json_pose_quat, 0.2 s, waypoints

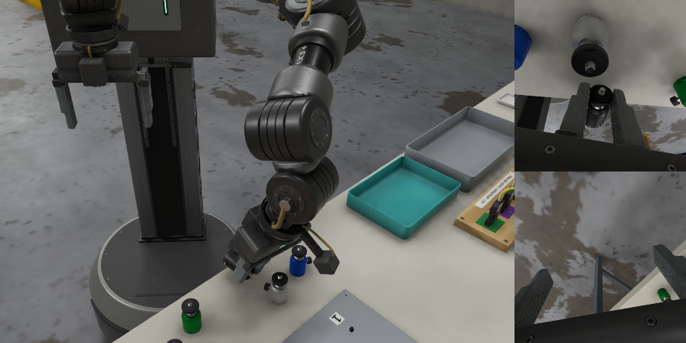R 458 12 218, 0 0 -100, 0 100 0, 110. L 624 229 38, -20 -31 -93, 61 -78 13, 23. Camera 1117 202 576, -81 6 -58, 6 100 2
{"right": {"position": [0.458, 0.012, 0.218], "rotation": [0.001, 0.000, -1.000, 0.000], "gripper": 0.110}, "left": {"position": [0.624, 0.229, 0.038], "rotation": [0.119, 0.931, 0.311, -0.147], "gripper": 0.023}}

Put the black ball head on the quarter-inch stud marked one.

{"right": {"position": [0.457, 0.012, 0.218], "rotation": [0.000, 0.000, -1.000, 0.000]}, "left": {"position": [0.623, 0.231, 0.072], "rotation": [0.129, 0.943, 0.292, -0.095], "gripper": 0.000}}
